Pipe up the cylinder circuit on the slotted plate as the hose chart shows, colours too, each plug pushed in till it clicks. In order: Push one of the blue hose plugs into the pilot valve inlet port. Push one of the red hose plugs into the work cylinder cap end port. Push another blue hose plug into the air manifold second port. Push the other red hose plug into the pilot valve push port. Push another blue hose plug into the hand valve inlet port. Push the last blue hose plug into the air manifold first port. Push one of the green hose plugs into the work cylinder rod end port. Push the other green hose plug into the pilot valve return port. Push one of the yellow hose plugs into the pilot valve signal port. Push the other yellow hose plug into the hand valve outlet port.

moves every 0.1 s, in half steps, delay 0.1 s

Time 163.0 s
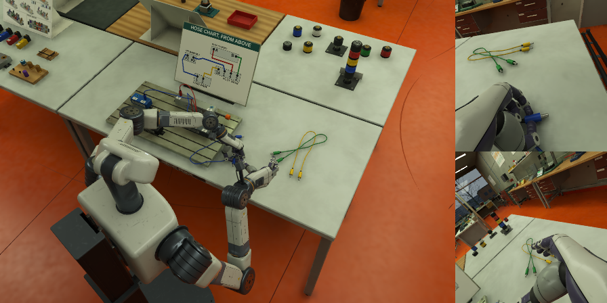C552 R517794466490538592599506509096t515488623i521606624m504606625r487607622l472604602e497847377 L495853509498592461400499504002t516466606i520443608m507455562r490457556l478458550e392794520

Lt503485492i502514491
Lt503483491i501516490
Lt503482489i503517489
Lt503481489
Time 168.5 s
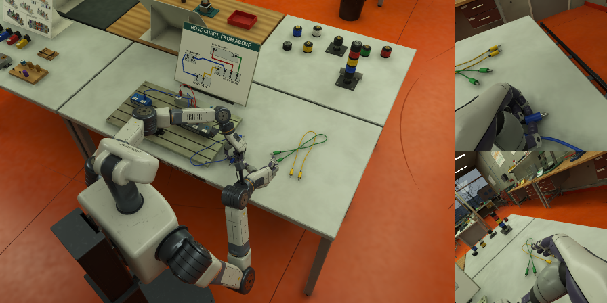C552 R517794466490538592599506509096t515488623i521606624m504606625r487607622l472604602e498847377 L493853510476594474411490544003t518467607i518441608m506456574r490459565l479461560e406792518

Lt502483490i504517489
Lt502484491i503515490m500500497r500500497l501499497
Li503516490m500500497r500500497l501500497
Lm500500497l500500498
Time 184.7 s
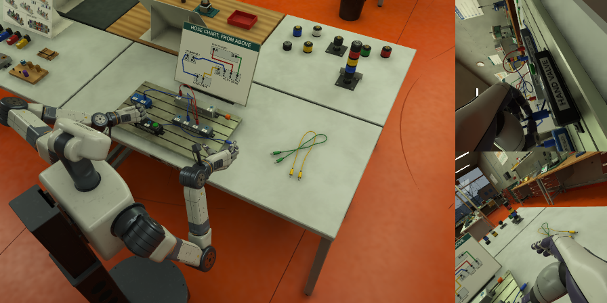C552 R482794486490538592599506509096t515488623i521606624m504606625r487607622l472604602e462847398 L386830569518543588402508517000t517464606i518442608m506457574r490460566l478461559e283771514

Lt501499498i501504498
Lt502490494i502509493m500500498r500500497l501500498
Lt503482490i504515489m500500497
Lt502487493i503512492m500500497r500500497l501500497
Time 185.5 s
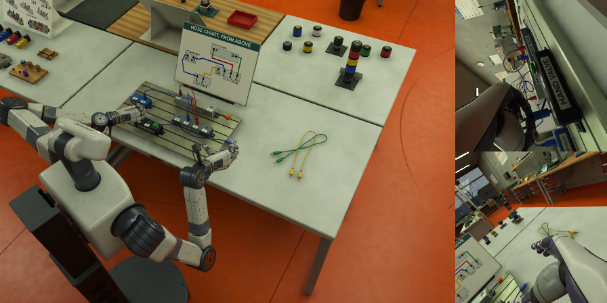C552 R482794486490538592599506509096t515488623i521606624m504606625r487607622l472604602e462847398 L386830569518542589402508516000t517460604i520448606m506457569r490460561l479461555e283771514

Lt504479485i505520485m500500497l500500498
Lt505477482i506522482m500500497r500499497
Lt505476482m500500497l500499498
Lt505476481i506523481
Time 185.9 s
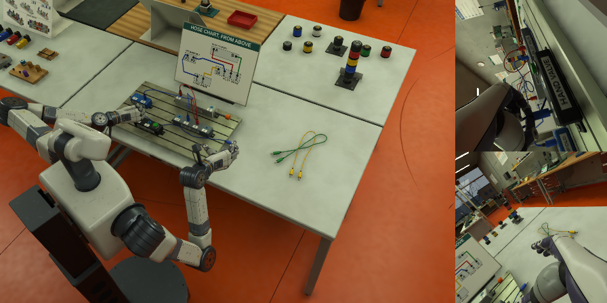C552 R482794486490538592599506509096t515488623i521606624m504606625r487607622l472604602e462847398 L387830569519542589402508517000t517458605i520450606m506457565r491460558l479461553e283771514

Lt505475480m500499498r499499499
Li506523480l500499499
Lm500499499r499499499
L499508497r500498499l500499499
L499510497498500499500
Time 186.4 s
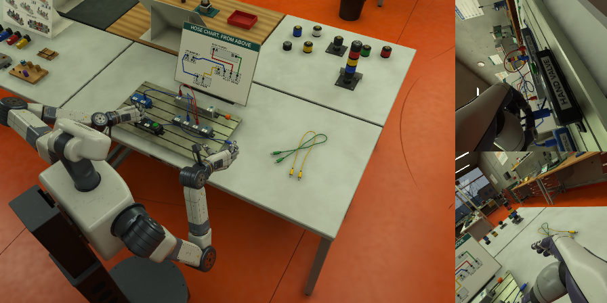C552 R482794486490538592599506509096t515488623i521606624m504606625r487607622l472604602e462847398 L386830569519542589402508517000t517458605i519450606m507455563r490458556l478459551e283771514

L498514499499500497500l500499500
L498518499498500495500
L498522499498500495500
L496526500497500497500
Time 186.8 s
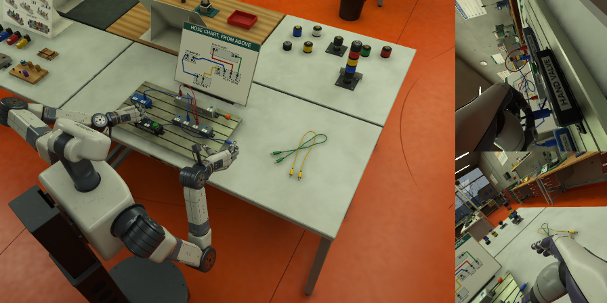C552 R482794485490538592599505509096t515488623i521606624m504606625r487607622l472604602e462847398 L386830569520541589402512516000t517458605i519449606m507455563r490457556l478458551e283771514

L496528500497500497500
L496530500495500496500
L496530500
L497528501i506524479
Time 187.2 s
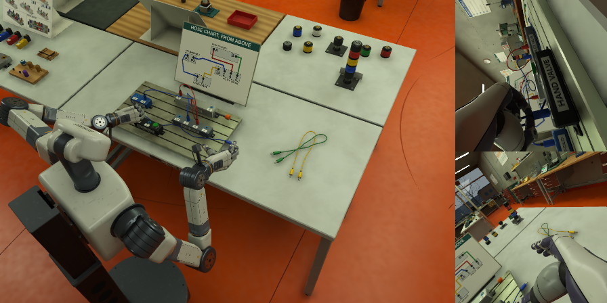C552 R482794486490538592599506509096t515488623i521606624m504606625r487607622l472604602e462847398 L386831570521541589402515516000t517457605i519449606m507455563r490457556l478458551e284771515

L496524498497502501500
hold
L497524497497500501500
hold
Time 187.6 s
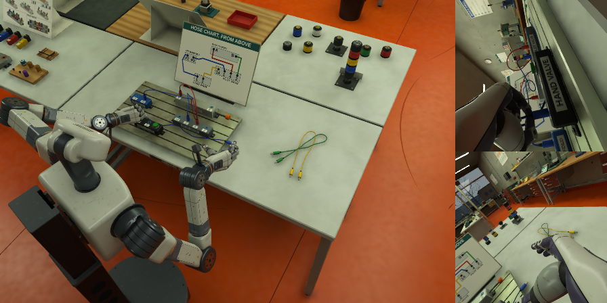C552 R482794485490538592599506509096t515488623i521606624m504606625r487607622l472604602e462847398 L386831570522541588403516516000t517457605i519449606m507455563r490457556l478458551e284771515

hold
L498512499
L500502500
L500500500
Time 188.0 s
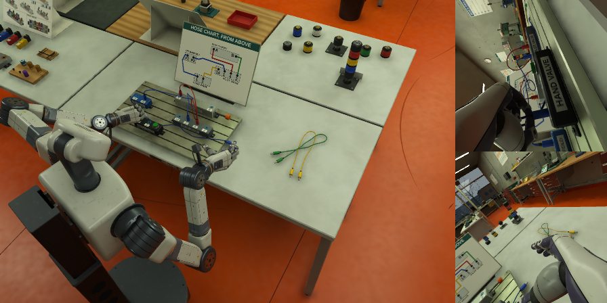C552 R482794486490538592599506509096t515488623i521606624m504606625r487607622l472604602e462847398 L386831570521542588403516516000t517457605i519449606m507455563r490457556l478458551e284771514

hold
Lt506475479
Lt506476481i506523481
hold
Lt505479483i505520483m500500501
Lt503491493i502507493m500502503r500500503l500501501
Lt501508500i499491500m500501506r500502504l501501504
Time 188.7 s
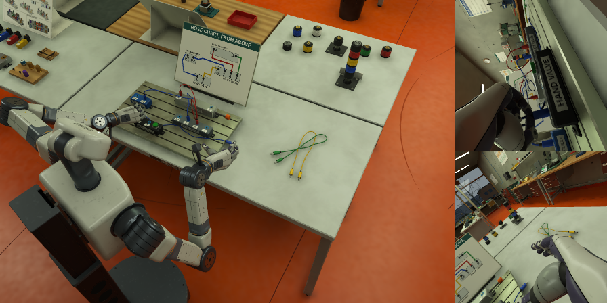C552 R482794486490538592599506509096t515488623i521606624m504606625r487607622l472604602e462847398 L386831570521542588403515516000t517458605i519450607m507455563r490457556l478458551e283771514

L500500500t501515502i498484501m500501510r500503508l501502505
Lt501517504i498483502r500502507
Lt500510502i498486501m500499506
Lt499502499i499496500m499499504r500500502l500500502
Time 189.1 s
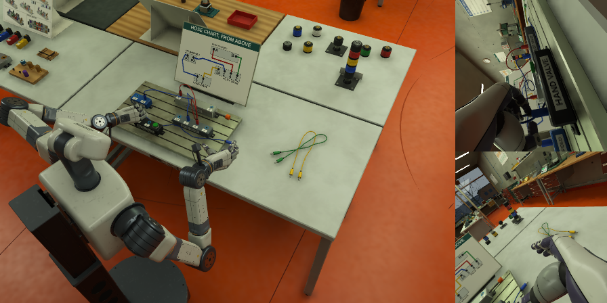C552 R482794486490538592599505509096t515488623i521606624m504606625r487607622l472604602e462847398 L386831570521543588403515516012t518472608i518434607m507457573r490460564l479460556e283771514

Li500501500r500500501
Lt500499499r500500501l500500502
Li500502500
L499490493m500499501l500500501
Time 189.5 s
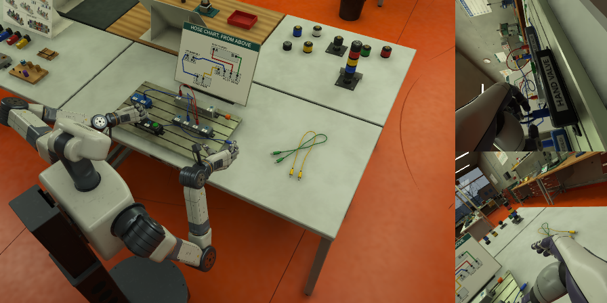C552 R482794486490538592599505509096t515488623i521606624m504606625r487607622l472604602e462847398 L386831570521542588403515516013t517473606i517433608m506457575r490460566l478460558e283771514

L497474477
L502450464
L511426457i500501500m500500499l501501501
L524416462
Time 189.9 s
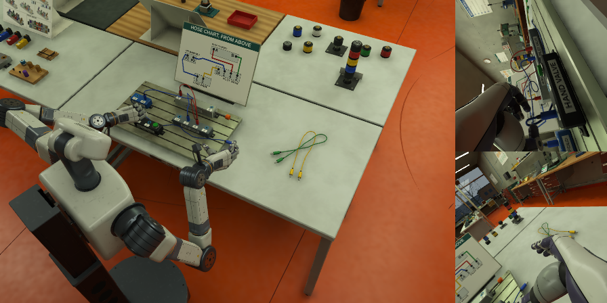C552 R482794486490538592599506509096t515488623i521606624m504606625r487607622l472604602e462847398 L386824565521542588403515516013t517472606i517433608m506456576r490460566l478460559e280769510

L535422473
L536438487
L531456493
L520472498
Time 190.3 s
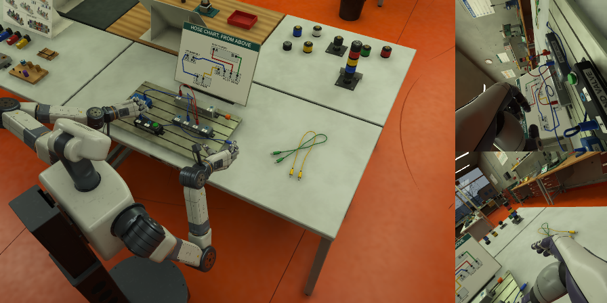C552 R482794486490538592599506509096t515488623i521606624m504606625r487607622l472604602e462847398 L392810560521543588402515516012t517472606i517433608m506456575r490460566l479461559e281768511

L510486497
hold
hold
hold
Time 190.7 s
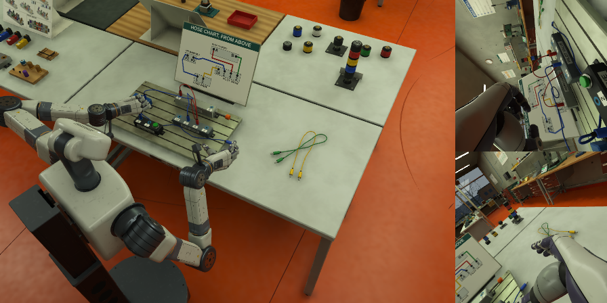C552 R482794486490538592599506509096t515488623i521606624m504606625r487607622l472604602e462847398 L394808560521543588403515516012t517472606i517433608m506456575r490460566l479461559e281768512

B500500497
B500500486
B500500470
B500499454
B500499442
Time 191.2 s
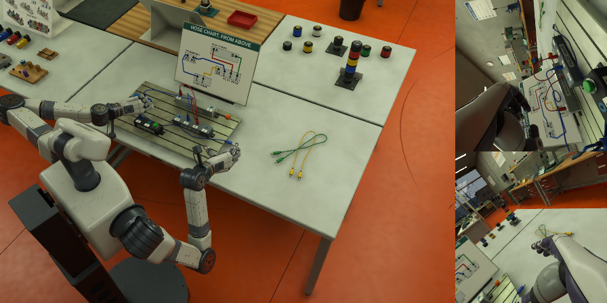C552 R486794480495538592600505503096t515488623i521606624m504606625r487607622l472604602e461847391 L403808559526542587404515522012t517472606i517433608m506456575r490460566l479461559e290768518

B501500433
B501500428
B500499425
B500499427
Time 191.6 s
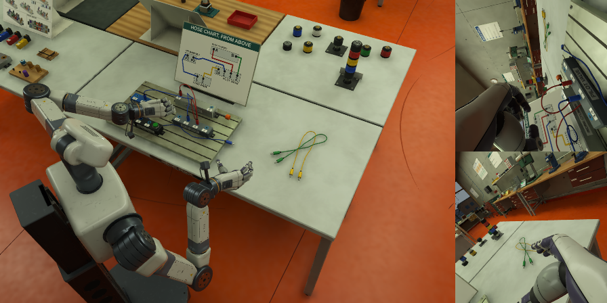C552 R499794458513538591599506484096t515488623i521606624m504606625r487607622l472604602e457847374 L432808551542543580410515540012t517472606i517433608m506456575r490460566l479461559e314768534

B500500432
B500500442
B500500454
B500500469
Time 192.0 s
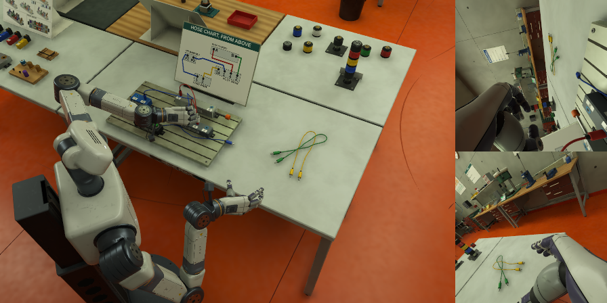C552 R506794434529538588594506466096t515488623i521606624m504606625r487607622l472604602e450847361 L458808538556543571418515556012t517472606i517433608m506456575r490460566l479461559e337768542

B500500485
hold
hold
hold
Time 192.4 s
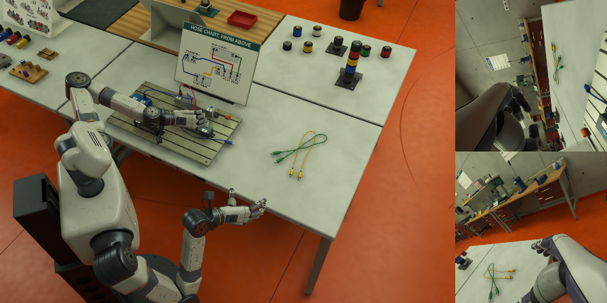C552 R507794428533538586592506462096t515488623i521606624m504606625r487607622l472604602e449847359 L463808534559542568421515559012t517472606i517433608m506456575r490460566l479461559e340768543

hold
hold
L508506501496494500500
L516512502490488498500
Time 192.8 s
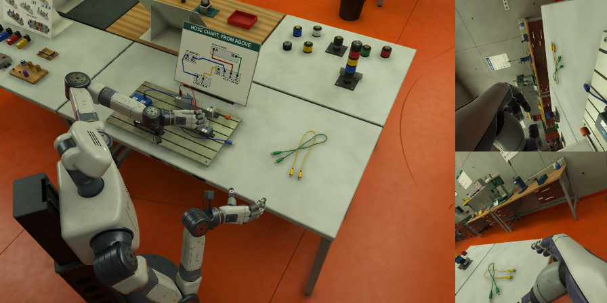C552 R507794429533538586592506462096t515488623i521606624m504606625r487607622l472604602e449847359 L463808535559543569421515559012t517472606i517433608m506456575r490460566l479461559e341768544

L523516503482482497500
L523514503477478497500
L523514503473474498500
L523514503471470497500
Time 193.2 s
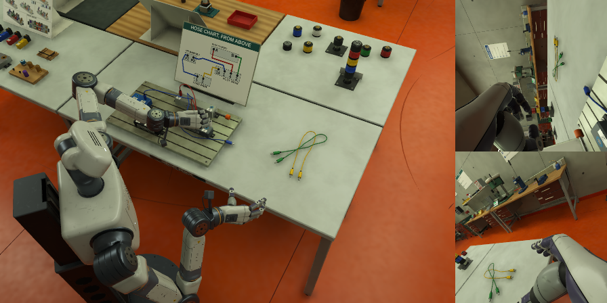C552 R507794429533538586592506462096t515488623i521606624m504606625r487607622l472604602e449847359 L467811535551551570414523546012t517472606i517433608m506456575r490460566l479461559e350771547

L522514505471470497500
L523514503471470497500
L522514505471470497500
L523514503472470495500
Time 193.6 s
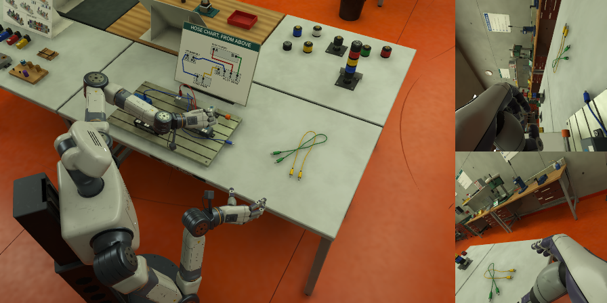C552 R507794429533538586592506462096t515488623i521606624m504606625r487607622l472604602e449847359 L471814536538564567408532522012t517472606i517433608m506456575r490460566l479461559e360774550

L523514503472470495500
L523516503471470497500
L520516504473470498500
L520516504471470497500
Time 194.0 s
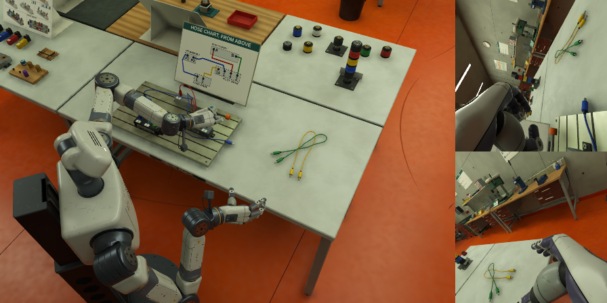C552 R507794429533538586592506462096t515488623i521606624m504606625r487607622l472604602e449847359 L475818536527576560407537495012t518472606i517433608m506456575r490460566l479461559e370777551

L518516503471472497500
L518518503471472497500
L518520503471470497500
L518522503471470497500e539502499
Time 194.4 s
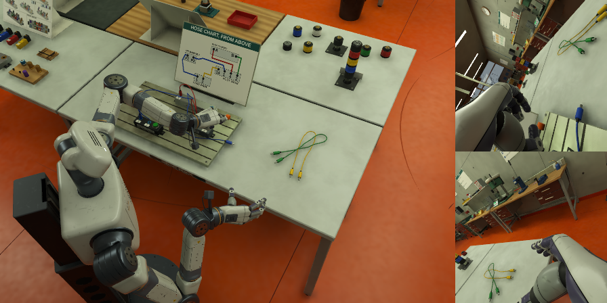C552 R507794429533538586592505462096t515488623i521606624m504606625r487607622l472604602e449847359 L478822537518586548412535470012t518472606i517433608m506456575r490460566l479461559e378779551

L516522504473470498500e536506497
L514520503473470498500e531506498
L512524503471470497500
L512524503471470497500
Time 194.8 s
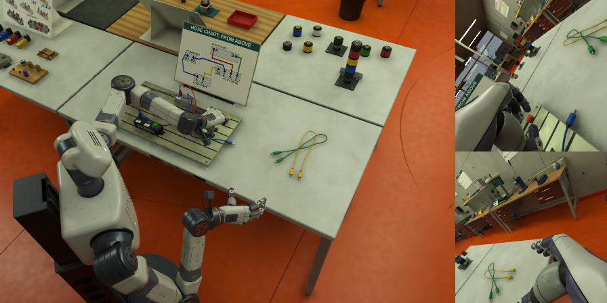C552 R507794429533538586592506462096t515488623i521606624m504606625r487607622l472604602e449847359 L481826537511594533421529446012t518472606i517433608m506456575r490460566l479461559e384780550

L510526502471470497500
L508524501471470497500
L508524501472472495500
L507524503472472495500
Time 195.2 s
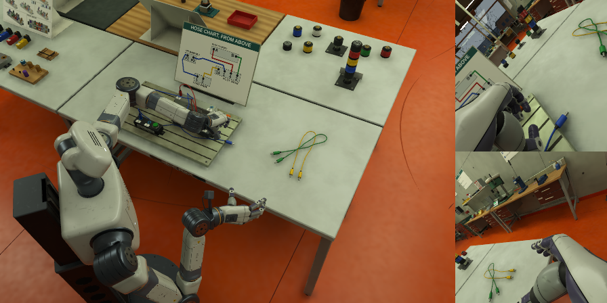C552 R507794429533538586592506462096t515488623i521606624m504606625r487607622l472604602e449847359 L483831536509598516435518426012t518472606i517433608m506456575r490460566l479461559e388782549

L506524502474472496500
L504522502477474499500
L503524499481480499500
L503524499486486498500
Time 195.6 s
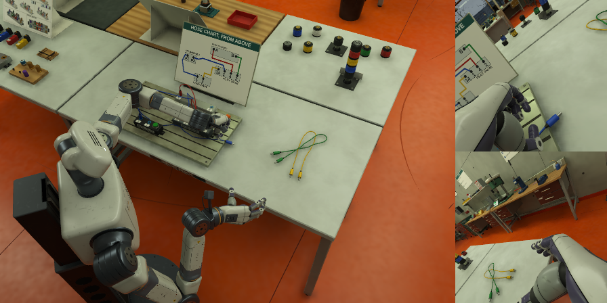C552 R507794429533538586592506462096t515488623i521606624m504606625r487607622l472604602e449847359 L484836536509600500450505413012t518472606i517433608m506456575r490460566l479461559e390784549

L503528499490490498500
L504530502
L502522501
hold
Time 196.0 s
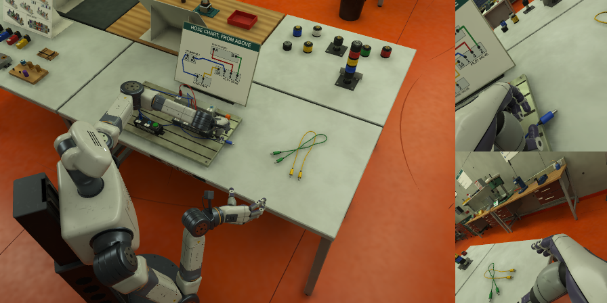C552 R507794429533538586592506462096t515488623i521606624m504606625r487607622l472604602e449847359 L484842536510599495455500410012t518472606i517433608m506456575r490460566l479461559e391786548

hold
hold
L500500500
L503506499498500499500
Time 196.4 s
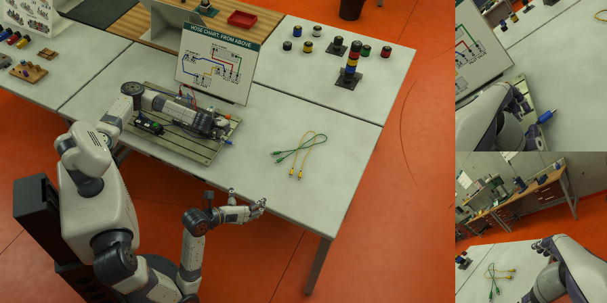C552 R507794429533538586592506462096t515488623i521606624m504606625r487607622l472604602e449847359 L484842536510599495455500411012t518472606i517433608m506456575r490460566l479461559e391786548

L505514498497500497500
L507522499496498494500
L509528499497496492500e501508498
L512530498497496490500e503504499
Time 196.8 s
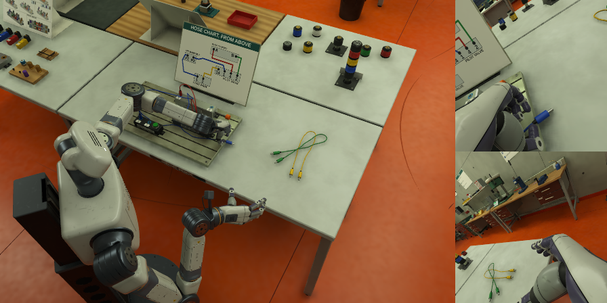C552 R507794429533538586592506462096t515488623i521606624m504606625r487607622l472604602e449847359 L486846535514599493456500410012t518472606i517433608m506456575r490460566l479461559e391788548

L510530497499498493500e503504499
L507524499e503510497
L504520500
L502512501
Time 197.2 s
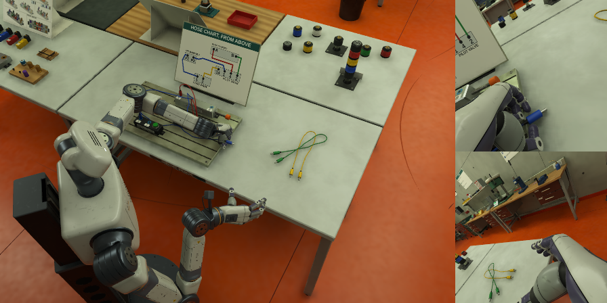C552 R507794429533538586592506462096t515488623i521606624m504606625r487607622l472604602e449847359 L488851535517598492457500410012t518472606i517433608m506456575r490460566l479461559e392789547

L499508502
hold
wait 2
Lt500495500i500505500
hold
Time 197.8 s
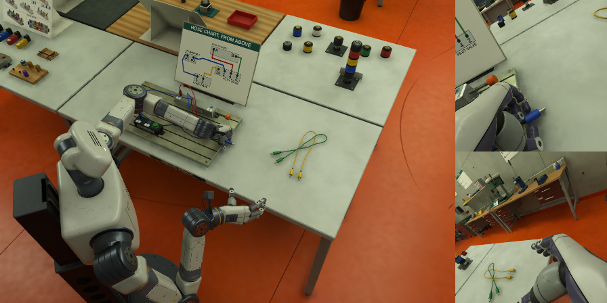C552 R507794428533538586592506462096t515488623i521606624m504606625r487607622l472604602e449847359 L488852535517598492457500410012t517472606i518434608m506456575r490460566l479461559e392790547

L500500500498500499500i500505500
Li501505500
Lt500499500i501505500
Lt500502500i501505500
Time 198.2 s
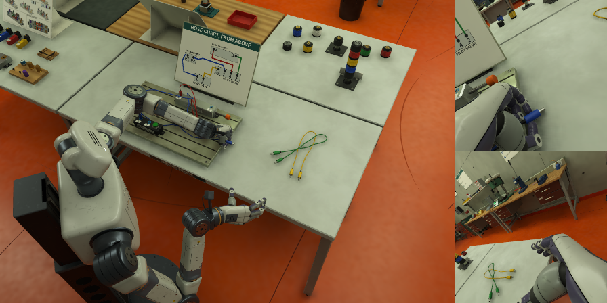C552 R507794429533538586592506462096t515488623i521606624m504606625r487607622l472604602e449847359 L488852535517598492457500410004t518467606i518439608m506456575r490460566l479461559e392790547

Lt500500499i500502498m500500499
Lt501493496i501506495m500500497r500500498l500499498
Lt502487494i502509494r500500497l500500497
Lt501493497i501505498m500500497l501500497
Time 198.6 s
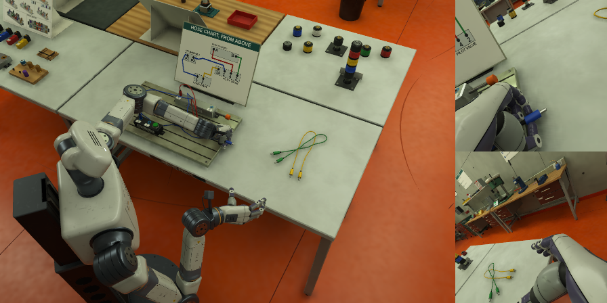C552 R507794429533538586592506462096t515488623i521606624m504606625r487607622l472604602e449847359 L488852535517598492457500410002t518466605i519443606m506456573r490460565l479461558e392790547

Lt500495499i500505499m500500497r500500497l501499498
L500500500t500494498i500506498m500500497r500500497l501499498
Lt500492497i501507497m500500497l500500498
Lt500491496i501507497m500500497r500500497l500500498
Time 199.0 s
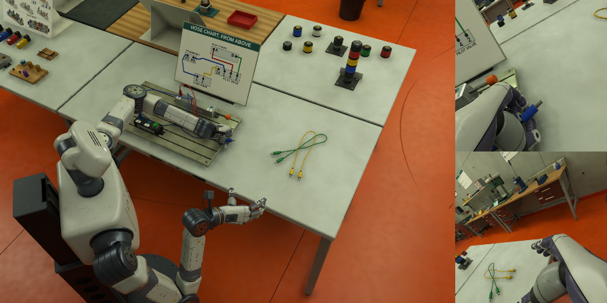C552 R507794429533538586592506462096t515488623i521606624m504606625r487607622l472604602e449847359 L488852535517598492457500410000t519461604i520449605m506456568r490460562l479460555e392790547

Li501507497m500500497l500500498
Lt500494497i501506498m500500497r500499497l500499498
Lt500494497m500500497r500499497l500499498
Lt501492496i500507497m500499498
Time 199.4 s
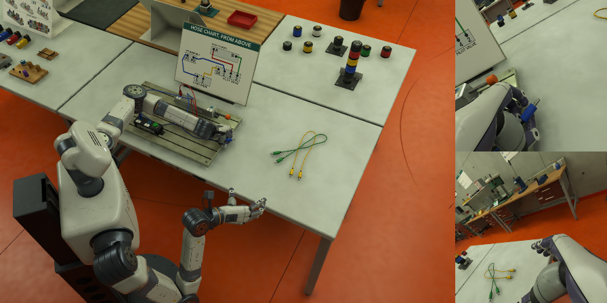C552 R507794429533538586592506462096t515488623i521606624m504606625r487607622l472604602e449847359 L487852535517598492457500410000t518460605i520450606m506456564r490459558l479459553e392790547

Lt501490495i501509495r499499498l500499499
Lt502488494i502510494l500499499
Lt502486492i502512492r500498499
Lt502485492
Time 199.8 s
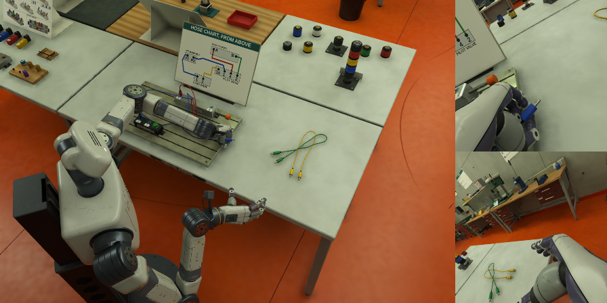C552 R507794429533538586592506462096t515488623i521606624m504606625r487607622l472604602e449847359 L487852535517598492457500410000t518460605i520450606m506455563r490458556l478458551e392790547

Lr500499500
Lt501492495i501506495m500500502r500501502l500501501
Lt500504499i499494499m500501503r500501503l501501503
Lt500512501i498486501m500503509r500502508l501503506
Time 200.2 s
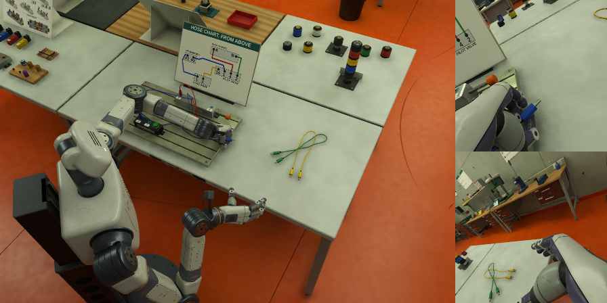C552 R507794429533538586592506462096t515488623i521606624m504606625r487607622l472604602e449847359 L488852535517598492457500410000t518459605i521450606m506455564r490458557l478459551e392790547

Lt500513502i497485502m500501506r500501505l501502507
Li498490502m500500508
Lt500504500i499496500r500500502
Li499499500l500500501
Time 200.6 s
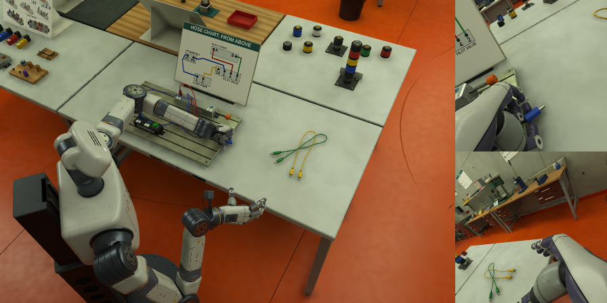C552 R507794429533538586592506462096t515488623i521606624m504606625r487607622l472604602e449847359 L488852535517598492457500410011t518472607i518434608m506457573r490459563l479461559e392790547

Lr500500502l500500501
Lr500500502
Li499500500
hold
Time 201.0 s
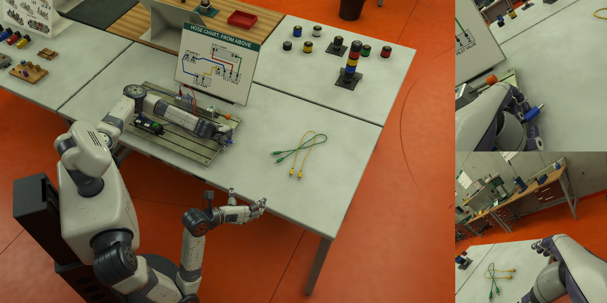C552 R507794429533538586592506462096t515488623i521606624m504606625r487607622l472604602e449847359 L488852535517598492457500410012t518472606i518434608m506457574r490459566l479461560e392790547

hold
hold
hold
L497498501503498499500i499499499
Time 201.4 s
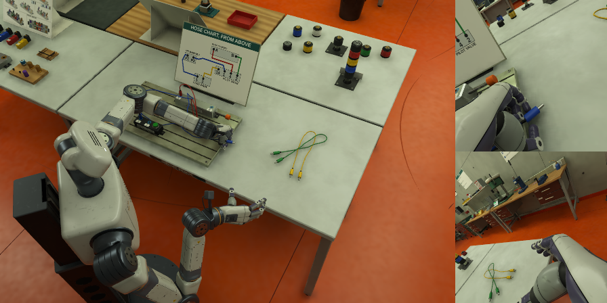C552 R507794429533538586592506462096t515488623i521606624m504606625r487607622l472604602e449847359 L488852535517598492457500410012t518472606i517434608m506457575r490459566l479461560e392790547

L498494499506494496500
L498494499509488493500
L498494499515484489500
L498496499519480486500
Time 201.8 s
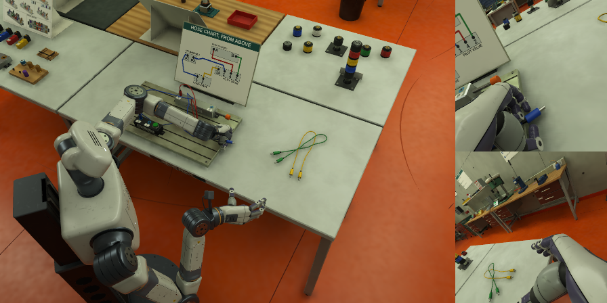C552 R507794429533538586592506462096t515488623i521606624m504606625r487607622l472604602e449847359 L488851535522598499463508407013t518472606i517433607m506457575r490459566l479461560e393791547

L500496500521480485500i500501501
L500498500521480485500
L501500498519482486500
L502502501515484489500
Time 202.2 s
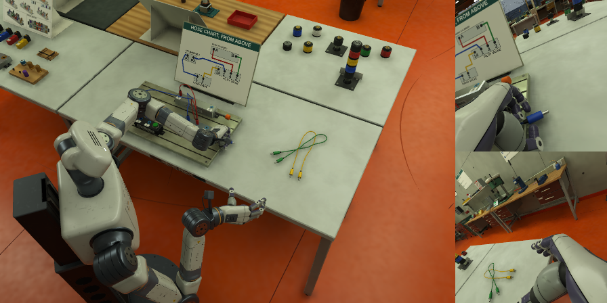C552 R507794429533538586592506462096t515488623i521606624m504606625r487607622l472604602e449847359 L488850536530594516477524406012t518472606i517434608m506457575r490459566l479461560e396795545

L504502502512488492500
L501506503509492495500
L502506501
L499506502
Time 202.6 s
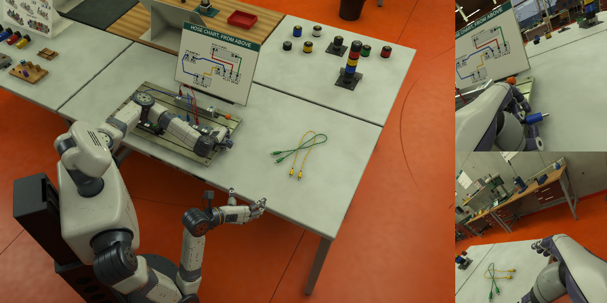C552 R507794429533538586592506462096t515488623i521606624m504606625r487607622l472604602e449847359 L488850536533591524484530406012t518472606i517434608m506457575r490459566l479461560e399797544

hold
hold
hold
hold
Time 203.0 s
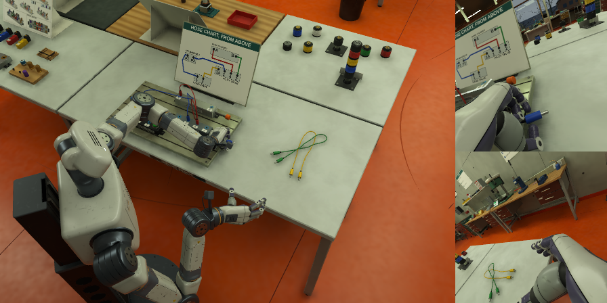C552 R507794428533538586592506462096t515488623i521606624m504606625r487607622l472604602e449847359 L488851536533591524484530406012t518472606i518434608m506457575r490459566l479461560e399797544

L500500500
L501498498
hold
hold
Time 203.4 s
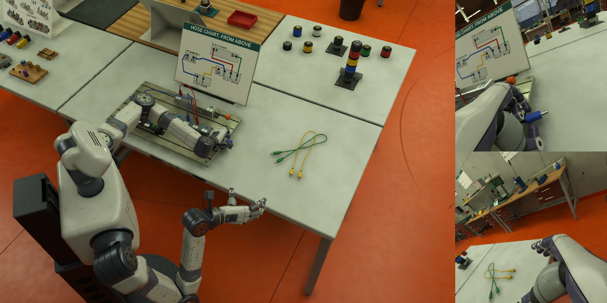C552 R507794429533538586592506462096t515488623i521606624m504606625r487607622l472604602e449847359 L488851536533591524484530406012t518472606i517434608m506457575r490459566l479461560e399797543

L500498500
hold
hold
hold
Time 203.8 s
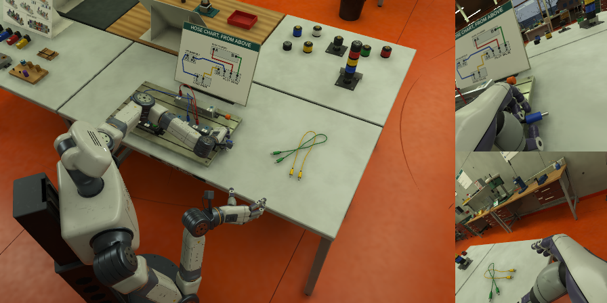C552 R507794429533538586592506462096t515488623i521606624m504606625r487607622l472604602e449847359 L488850536533591524484530406012t518472606i517434608m506457575r490459566l479461560e399797544

Lt500495500i501505500
hold
Li501505500
Lt500498500i500505500
